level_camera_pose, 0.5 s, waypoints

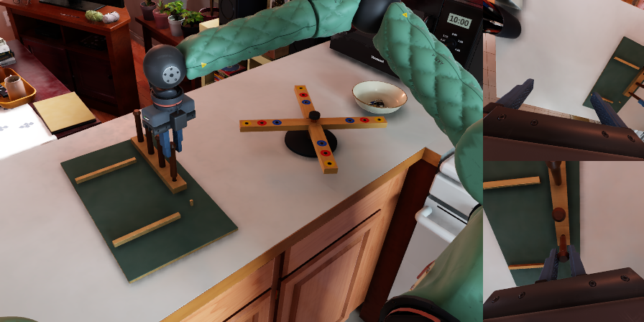R -148 619 819, 0 100 0, 73 1 68, 21. L -519 412 585, 0 100 0, 73 0 69, 110. Camera 1655, 1 62 78, 100 -2 0
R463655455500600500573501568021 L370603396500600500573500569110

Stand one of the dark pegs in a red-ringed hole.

R475636460500600500573500568011
